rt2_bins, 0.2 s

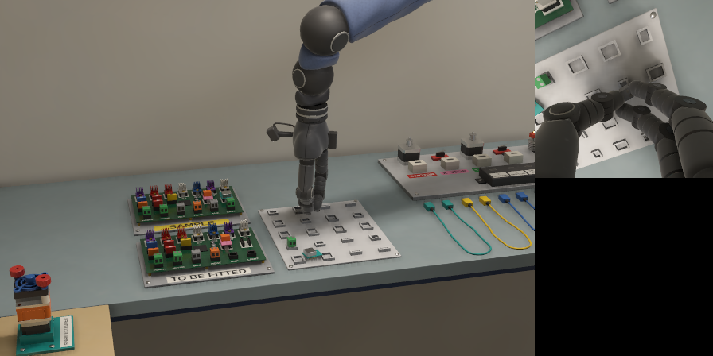R 776 -175 45, 3 -2 -100, 31 -95 3, 0, tips 0 -10 175, 15 15 178, -15 -1 173. Base. Camera 6 1234 774, 48 -78 -39, -85 -52 -1

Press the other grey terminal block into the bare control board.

0 129 140 142 127 128 126 255 128 128 128 128 127 127 128 128 128 128 128 128
